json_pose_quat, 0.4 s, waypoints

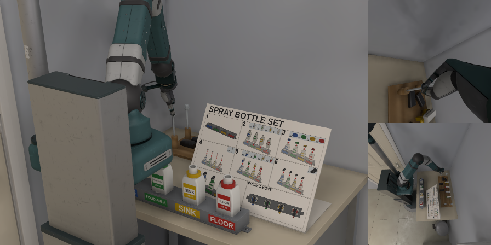R 568 237 161, 14 -16 -98, 76 65 0, 1, tips 15 35 124, 16 58 126, 6 44 70. Base. Camera -944 -948 889, 74 56 -38, 59 -81 -4
{"arm": {"position": [0.568, 0.237, 0.161], "rotation": [0.097, 0.416, 0.903, -0.045], "gripper": 0.001, "thumb": [0.015, 0.035, 0.124], "index": [0.016, 0.058, 0.126], "middle": [0.006, 0.044, 0.070]}, "base": [0.000, 0.000, 0.000]}

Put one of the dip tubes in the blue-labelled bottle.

{"arm": {"position": [0.568, 0.238, 0.170], "rotation": [0.098, 0.416, 0.903, -0.046], "gripper": 0.000, "thumb": [0.015, 0.039, 0.123], "index": [0.016, 0.055, 0.125], "middle": [0.006, 0.044, 0.067]}}
